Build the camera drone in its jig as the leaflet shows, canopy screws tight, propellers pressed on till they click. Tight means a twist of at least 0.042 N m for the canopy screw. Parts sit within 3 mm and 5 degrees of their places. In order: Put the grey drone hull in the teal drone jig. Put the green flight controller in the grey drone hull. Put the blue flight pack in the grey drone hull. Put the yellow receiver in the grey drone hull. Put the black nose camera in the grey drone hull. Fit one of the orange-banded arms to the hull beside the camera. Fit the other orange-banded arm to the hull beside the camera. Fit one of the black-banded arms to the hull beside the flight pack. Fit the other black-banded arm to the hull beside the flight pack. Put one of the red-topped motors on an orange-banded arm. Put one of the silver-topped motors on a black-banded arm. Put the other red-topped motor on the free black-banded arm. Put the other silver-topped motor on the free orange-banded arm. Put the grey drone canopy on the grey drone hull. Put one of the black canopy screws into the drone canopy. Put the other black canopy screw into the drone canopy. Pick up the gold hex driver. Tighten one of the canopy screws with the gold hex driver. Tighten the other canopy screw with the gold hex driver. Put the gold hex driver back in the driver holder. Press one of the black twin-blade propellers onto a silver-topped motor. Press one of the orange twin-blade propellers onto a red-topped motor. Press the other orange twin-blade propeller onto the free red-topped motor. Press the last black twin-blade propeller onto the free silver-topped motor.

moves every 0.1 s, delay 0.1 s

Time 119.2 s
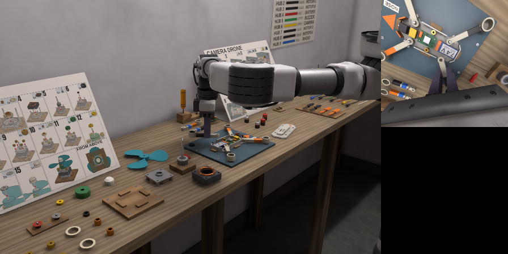C521 R511615526500600501491500400011e529548437

R500505500
R500504500
R500503500
R500503500
R500503500
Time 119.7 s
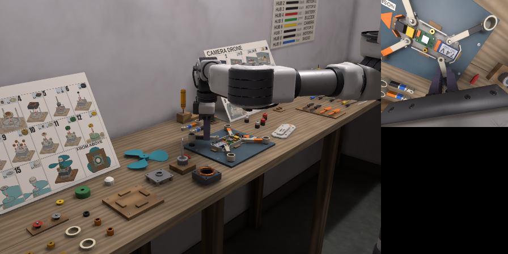C521 R511617526500600501491500400011e529549437

hold
hold
hold
R500504500
R500508500
R500511500
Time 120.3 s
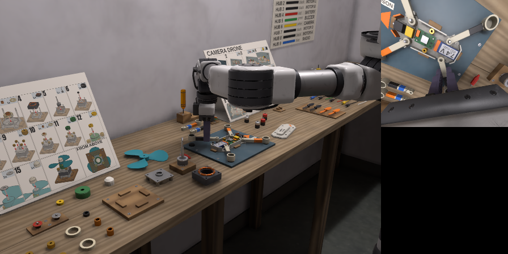C521 R511618526500600500491500400011e529549437

R500510500
R500506500
hold
hold
R500501500500500499510
R500501500500500499509
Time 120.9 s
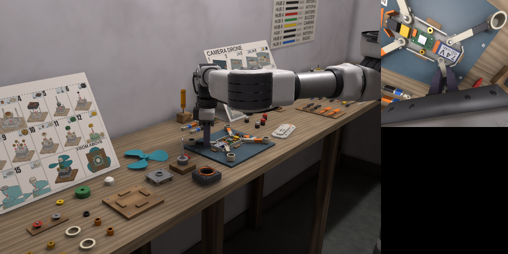C521 R511621526500600501491501400011e529551438

hold
hold
hold
hold
hold
hold
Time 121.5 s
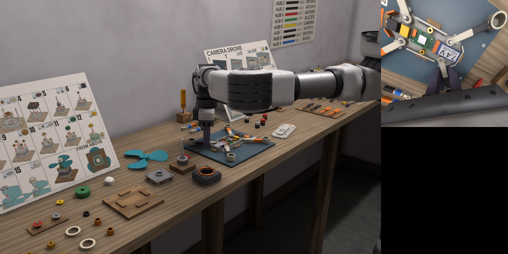C521 R511622526500600501491501400020e529551438

R500491500
R501481501
R506469508500502500500
R514465517500505500500
R526475529500509501500
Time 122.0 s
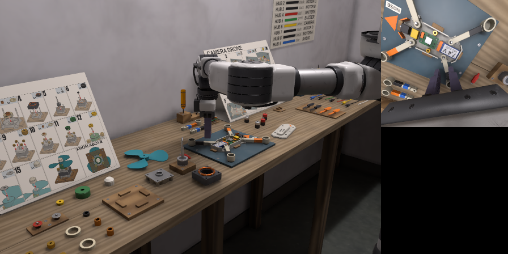C521 R513612528500600501489501401020e529548438

R534491538500511500503e492497533
R538500543500512500500e491505542
R539501544500513500504e493502545
R539500544500513500500e495500546
R539500543500513500500e498501548
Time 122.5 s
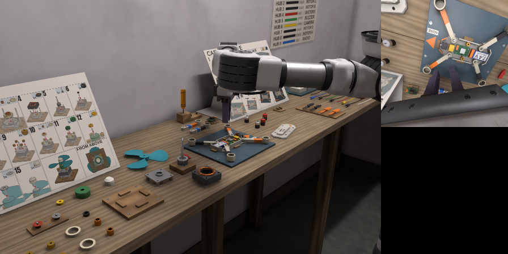C521 R531608549500600500469500405024e526545455

R539500544500513500500
R539501544500513500500
R538500543501513500503
R539501543501513500500
R539500543500512500500
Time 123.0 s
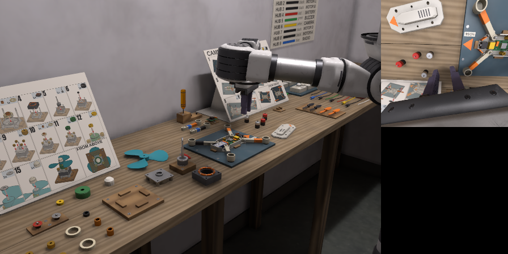C521 R553608573500600500446500416027e527546486

R538501544500512500500
R537504542501512500500
R534507538501512500500
R524512526501508500500
R512515514500504500500
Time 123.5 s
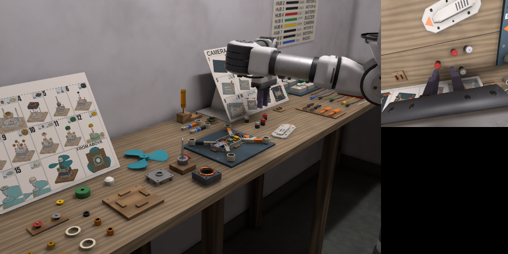C521 R570611592500600500431500428027e534547506

R503511505
hold
R500501500501500500500
hold
hold
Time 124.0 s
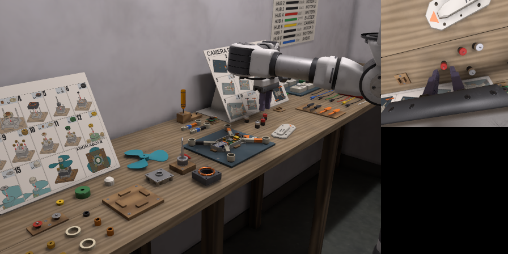C521 R572614594500600501429500429027e536549511

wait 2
R502506499500499500500
R503513498500498500500
R503517499
R501515500
R500509500
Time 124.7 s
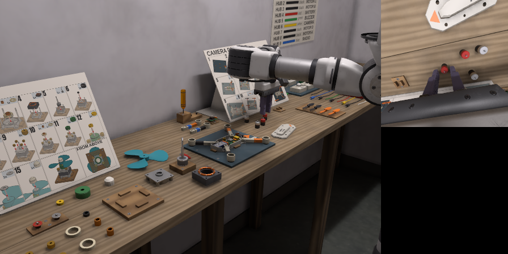C521 R573619594500600501431500428027e536552511

hold
R500500500
R500500500500500500485
hold
hold
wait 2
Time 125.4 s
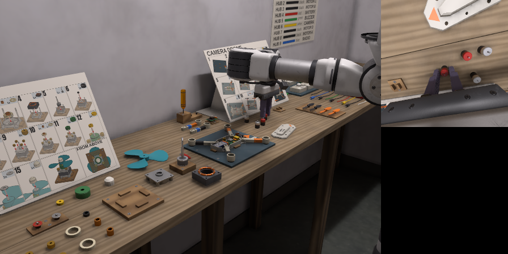C521 R573621594500600501431500428018e536552511

hold
hold
R500500500500500500495
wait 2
R500493500
R500484500
R498470498
R494461495500501500500
R483466486500502500500
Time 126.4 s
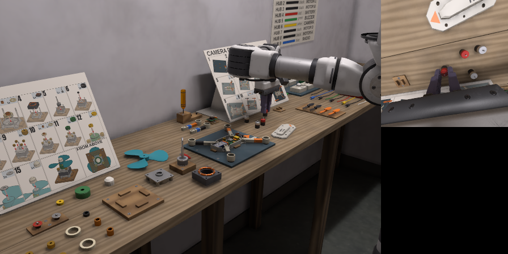C521 R572612593500600501431500428017e536547509

R470479476500504500500
R462491469500505499500
R460496467500505500500
R460499467499505500500
R460500467499506500500
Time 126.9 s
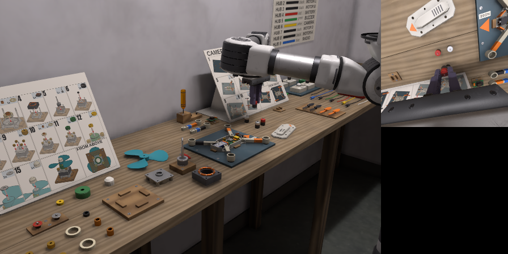C521 R558604581500600502426501433017e530544494

R459501467499506500500
R460501467500505500500
R463506470500505500500
R468512474500504500500
R479516483499503500500
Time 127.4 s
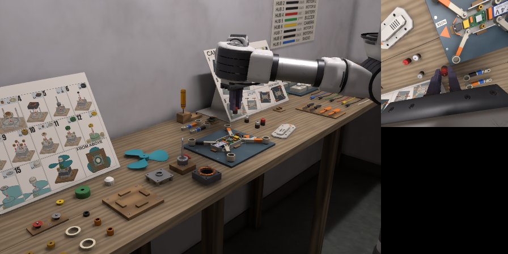C521 R537605565500600501420501440017e525545474

R490516492
R498510499
hold
R500500500
hold
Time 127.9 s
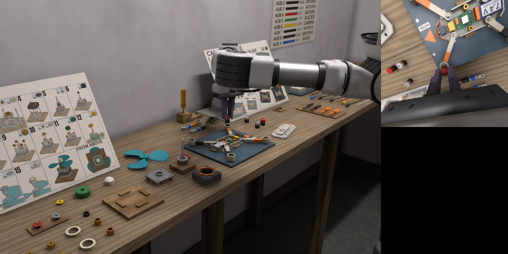C521 R532611560500600500418500443017e525548470

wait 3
R501502499
R502504499
R501505499
R500504500
R500503500
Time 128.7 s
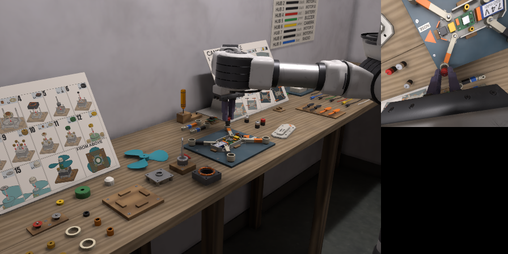C521 R532612560500600500418500443017e525548469

R500503500
R500503500
R500503500
hold
hold
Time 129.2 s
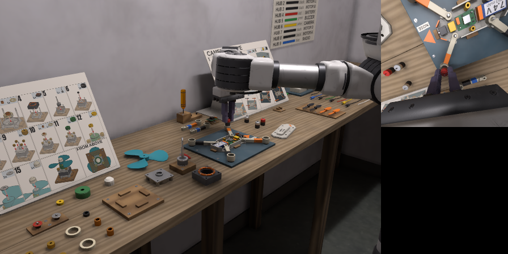C521 R532614560500600500418500443017e525549469

hold
R500503500
R500507500
R500509500
R500507500
R500504500
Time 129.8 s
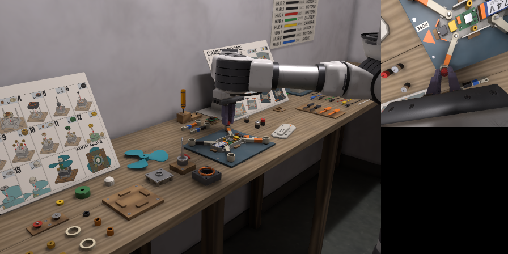C521 R532616560500600500418500442017e525550469

hold
hold
R500501500500500500510
R500501500500500500509
hold
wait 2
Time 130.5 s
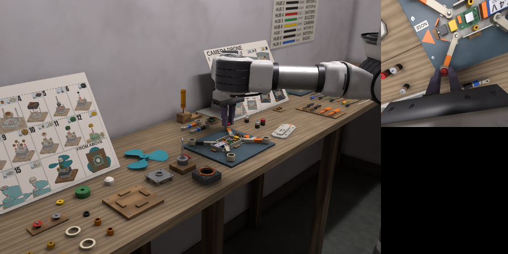C521 R532617560500600501418500442027e525551469

hold
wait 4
R500491500
R502482502e500496500
R511477514500497500500e501492512
R521480527500495500500e503490529
